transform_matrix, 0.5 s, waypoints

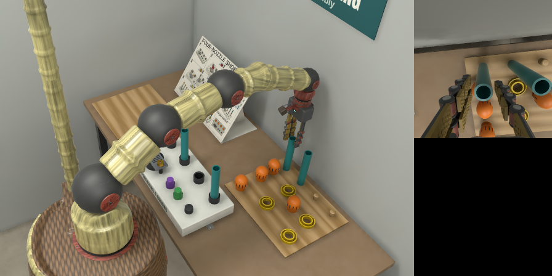R 792 308 926, -1 0 -100, 17 -98 0, 40. Base. Camera 27 -809 2144, 25 68 -69, 95 -31 4
matrix: 0.985 0.173 -0.012 0.792 0.173 -0.985 -0.004 0.308 -0.012 0.002 -1.000 0.926; gripper: 0.040
base: 0.000 0.000 0.000

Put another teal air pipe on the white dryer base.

matrix: 0.985 0.174 -0.009 0.792 0.174 -0.985 -0.002 0.308 -0.009 0.001 -1.000 0.922; gripper: 0.025
base: -0.001 0.000 -0.001
